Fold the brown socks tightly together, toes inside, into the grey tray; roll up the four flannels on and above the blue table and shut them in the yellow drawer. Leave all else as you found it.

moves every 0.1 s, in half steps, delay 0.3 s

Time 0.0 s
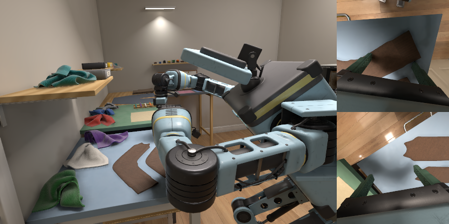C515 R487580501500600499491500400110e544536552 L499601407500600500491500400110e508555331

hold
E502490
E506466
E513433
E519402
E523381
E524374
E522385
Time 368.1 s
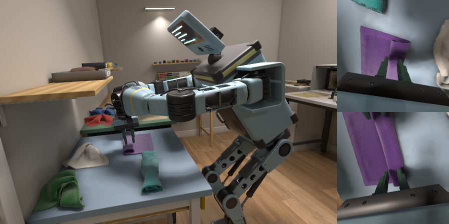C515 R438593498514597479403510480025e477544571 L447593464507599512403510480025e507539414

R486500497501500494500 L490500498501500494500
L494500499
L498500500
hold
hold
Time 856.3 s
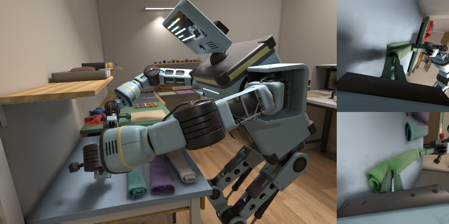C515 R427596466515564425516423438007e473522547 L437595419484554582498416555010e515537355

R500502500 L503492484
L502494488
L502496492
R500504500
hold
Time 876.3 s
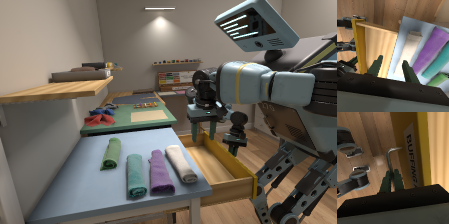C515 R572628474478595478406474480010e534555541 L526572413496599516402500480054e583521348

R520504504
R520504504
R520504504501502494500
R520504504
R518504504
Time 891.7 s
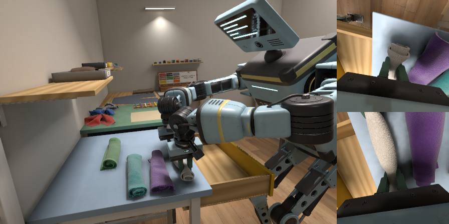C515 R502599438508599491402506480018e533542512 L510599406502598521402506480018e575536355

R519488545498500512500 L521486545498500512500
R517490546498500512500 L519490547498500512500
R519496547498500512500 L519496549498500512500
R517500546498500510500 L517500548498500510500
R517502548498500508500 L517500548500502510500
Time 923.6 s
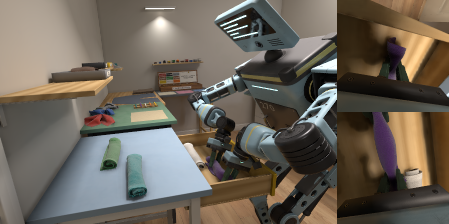C515 R547629461466587465411458481018e539565551 L553629429458591495411458481018e577556358

R508498500501500496505 L502498502500500498500
R504498499 L502498500500500498506
R504498501500500498505 L500498500500500498512
R502498500501500496500 L502498500501500496500
R500498500501500496505 L500498500501500496506
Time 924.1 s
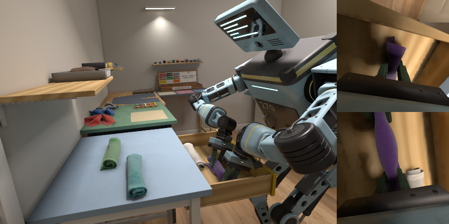C515 R549628461467587465411459482027e540565551 L553629429459591495411459482023e577556358

R500498500 L500498500
R500500500500500498505 L500498500500500498507
R500500500501500496500 L500496500501500496500e496490499
R502500500501500496504 L500498500501500496506e496490499
R502498500501500496500 L502498500501500496500
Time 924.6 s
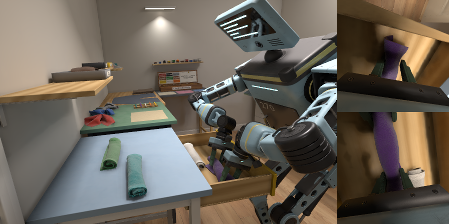C515 R549628461469588465410461482037e539565552 L554628429461592495410461481041e577555358

R502500500501500496505 L502500500501500496506
R500500500501500496500 L500500500501500496500
R502500500501500494505 L500500500501500496507
L500498500501500496500
R502500500501500496504 L502500500501500494506
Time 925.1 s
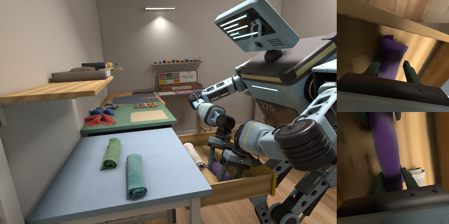C515 R550628461472590466409464481050e539564552 L554628429465593496408464481060e577554358

R502500500501500496500 L502498500
R500500500501500496505e496490499 L502498500501500496505
R500496500501500496500 L502494500501500494500
R502490500501500494503 L502490500501500494500
R504480501 L504482501501500496500
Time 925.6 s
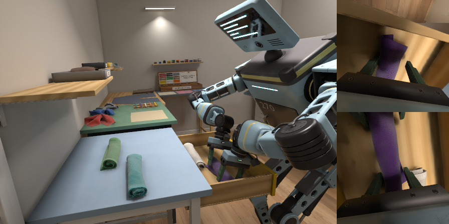C515 R550628461476591467407468481058e539563552 L554628429468595496407468481073e577553357

R504470501501500496500 L506472501501500496500
R502466498501500496500 L504468501501500496500
R500466500501500496504 L502466500501500496500
R498466500501500496500 L500466500501500496500
R496466497501500496500 L498468498501500496500
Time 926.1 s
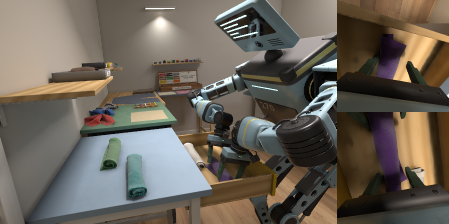C515 R551622461480592467406473481066e537559552 L555623429473596497406473480078e577549356

R495468495501500496500 L497468495501500496500
R491466494501500496500 L495468495501500496500e499472494
R489468494501500496500e491472496 L493468494501500496500
R487472491501500496503 L491470494
R489478492 L491476492500500498500
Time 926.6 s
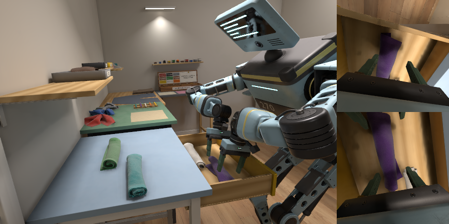C515 R550614461483593468405476480070e536555552 L555614429476597498405476480078e577545355

R493484494 L495484495
R496490497 L496492497
hold
L500500500
hold
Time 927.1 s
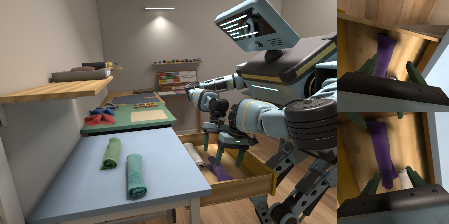C515 R547607459486594469404479480073e534549551 L553607427478598499404479480078e577539353

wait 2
R491488496500500498500 L491488496500500498500
R480474488501500496500 L482472490501500496500
R469458480501500496500 L471456482501500496500
R460448474501500496500 L460448476501500496500
R453448470501500494500 L455450470501500494500
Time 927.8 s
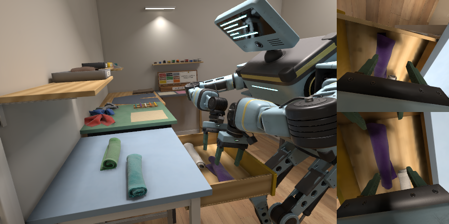C515 R546605458486594469404480480073e534548551 L552605427479598499404479480078e577538353

R448456467501500494503 L450454467503500495500
R442468462501500494500 L446466463503500495500e513476488
R439476457 L443478458501500496500
R439484457500502498500 L439484457
R440488455500502498500 L440488455500500498500
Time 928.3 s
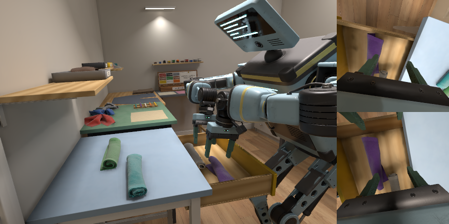C515 R534593450491595470403484480076e532541545 L540592419484599501403484480078e581531349

R438488455500500498500 L440488453500500498500
R438490453500500498500 L440490453500500498500
R440492453500500498500 L442494454500500498500
R439492451 L441494451500500498500e490492510
R438494453498500498500 L443496452498500498500
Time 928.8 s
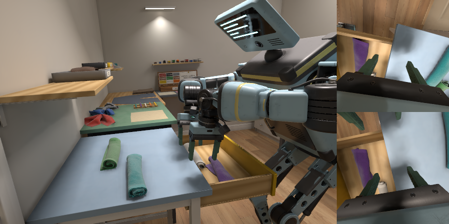C515 R517589438494595471403488480076e530539532 L524588407487599501403487480078e582529348

R440496453 L443496452
R453500462 L455500460500500498500
R467498471500500500500 L469500473
R482498486 L482500486
R495500497 L495498495
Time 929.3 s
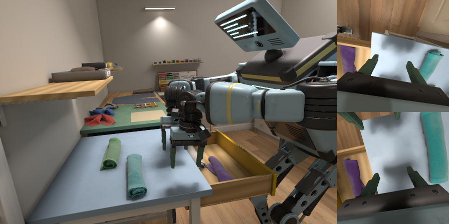C515 R501587425496596471403490480076e532537514 L508587394489599501403490480078e579528351

hold
hold
B501500500
B509498500
B523495500
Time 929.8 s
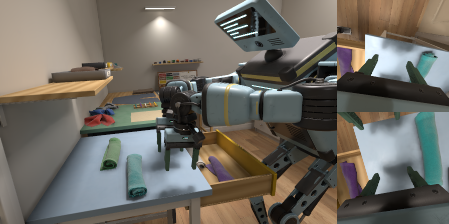C515 R498587422496596471403490480076e534537508 L505587391490599502402490480078e578529352

B538492500
B549490500
B553489499
B551490499
B541492500
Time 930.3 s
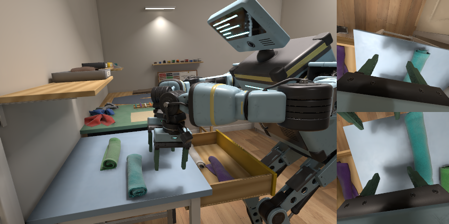C515 R486587422496595471403490480076e525537508 L493587391489599502403490480078e569529352

B528495500
B512497500
hold
L506496501
hold
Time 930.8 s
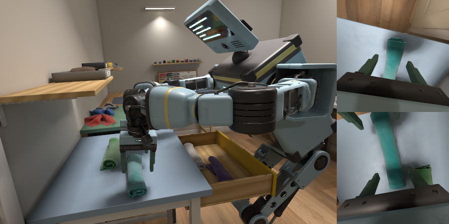C515 R462588422497596471402490480076e500537508 L469587391490599502402490480078e544529352

hold
hold
hold
hold
hold
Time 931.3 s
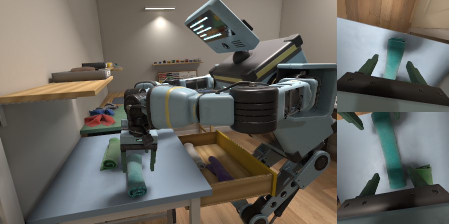C515 R463587422496596471402490480076e500537508 L471587392490599502402490480078e544529352

R496506499 L496506499
R494512499500500502500 L492512498500500502500
R490520498499500504500 L488520498499500506500
R488524498499500506497 L486526497499500506497
R490528498500500508500 L490530498499498506500
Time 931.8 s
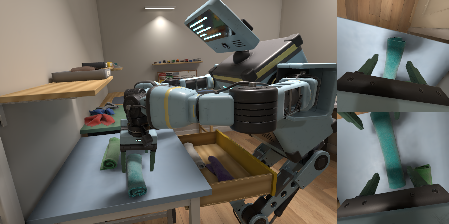C515 R463588422496595471402490480076e500537508 L470588392489599502402490480078e543529353

R492530498 L492530498499498506500
R496532499499500504500 L496532499
R498532500 L498532500
R500524500 L500524500
R500518500 L500516500
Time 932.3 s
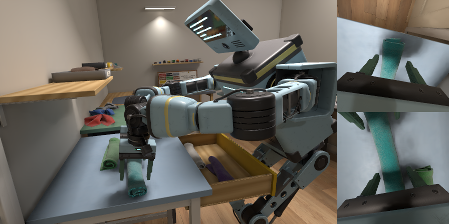C515 R460596422491595470403484480073e501541507 L467596391484599500403485480075e543533353

L500510500
hold
R500500500
hold
hold
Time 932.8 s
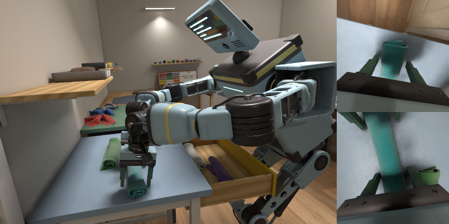C515 R460600422491595470403484480073e501543507 L467600391484599500403485480075e543536353

hold
L502500500
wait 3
R500500500500500500497 L500500500500500500496
hold
R500502500500498500494 L500500500500500500494
hold
hold
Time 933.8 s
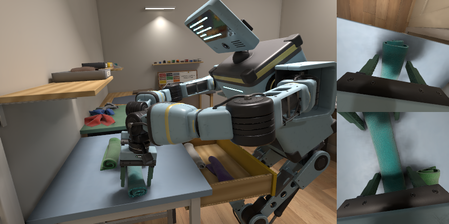C515 R460600422491595470403484480070e501543507 L467600391484599500403485480071e543536353

hold
R500500500500500500494 L500500500500500500494
R500502500
L500502500
hold
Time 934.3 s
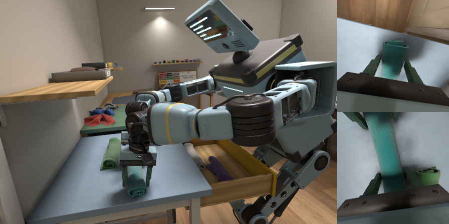C515 R460600422491595470403484480059e501543507 L467600391484599500403485480059e543536353

hold
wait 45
R500500500500500500493 L500500500500500500490
R500502500 L500500500500500500490
hold
L500500500500500500503
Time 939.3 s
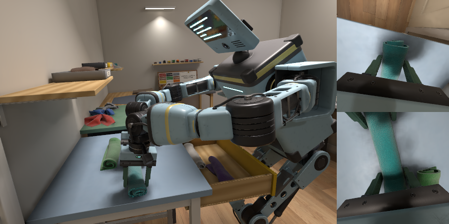C515 R460601422491595470403484480058e501543507 L468601391484599500403485480059e543536353

R500500500500500500490 L500500500500500500495
R500502500500500500490 L500502500500500500490
R500502500500500500504
L500500500500500500504
R500500500500500500490 L500500500500500500496
